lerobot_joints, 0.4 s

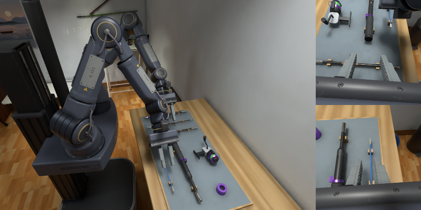R joints -55 50 -55 123 -47 38 128, 395 -297 67, 12 -70 -70, -98 -19 2, 24. L joints 2 41 26 113 35 16 81, 432 -77 94, 12 -75 -65, -99 -16 0, 46. Torso joints 455. Base. Camera 303 -698 636, 10 80 -59, 99 -11 1
{"right_j1.pos": -55.4, "right_j2.pos": 49.6, "right_j3.pos": -55.4, "right_j4.pos": 122.6, "right_j5.pos": -46.6, "right_j6.pos": 37.9, "right_j7.pos": 128.3, "right_grip.pos": 22, "left_j1.pos": 1.7, "left_j2.pos": 41.1, "left_j3.pos": 25.8, "left_j4.pos": 112.6, "left_j5.pos": 34.7, "left_j6.pos": 16.1, "left_j7.pos": 81.1, "left_grip.pos": 42, "t1.pos": 454.7, "forward.pos": 0.0, "left.pos": 0.0, "turn_left.pos": 0.0}

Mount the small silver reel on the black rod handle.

{"right_j1.pos": -49.8, "right_j2.pos": 38.5, "right_j3.pos": -46.3, "right_j4.pos": 115.5, "right_j5.pos": -47.2, "right_j6.pos": 44.5, "right_j7.pos": 98.4, "right_grip.pos": 26, "left_j1.pos": 1.7, "left_j2.pos": 41.1, "left_j3.pos": 25.8, "left_j4.pos": 112.6, "left_j5.pos": 34.6, "left_j6.pos": 16.1, "left_j7.pos": 81.2, "left_grip.pos": 43, "t1.pos": 454.7, "forward.pos": 0.0, "left.pos": 0.0, "turn_left.pos": 0.0}
